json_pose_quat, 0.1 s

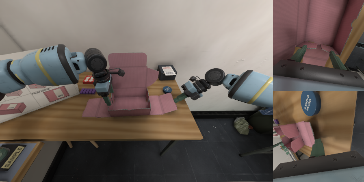R 547 -238 37, -2 63 -78, 3 -78 -63, 0. L 536 135 87, 1 -5 -100, -100 -4 0, 78. Base. Head -1 46. Camera 217 -2 456, 70 -1 -72, -1 -100 0
{"right": {"position": [0.547, -0.238, 0.037], "rotation": [0.332, -0.943, -0.015, 0.005], "gripper": 0.000}, "left": {"position": [0.536, 0.135, 0.087], "rotation": [0.017, 0.719, -0.694, 0.020], "gripper": 0.078}, "base": [0.000, 0.000, 0.000], "head": [-0.012, 0.799]}

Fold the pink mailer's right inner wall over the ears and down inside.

{"right": {"position": [0.546, -0.223, 0.046], "rotation": [0.349, -0.937, -0.019, 0.006]}, "left": {"position": [0.536, 0.135, 0.077], "rotation": [0.018, 0.719, -0.695, 0.017]}, "head": [-0.013, 0.798]}
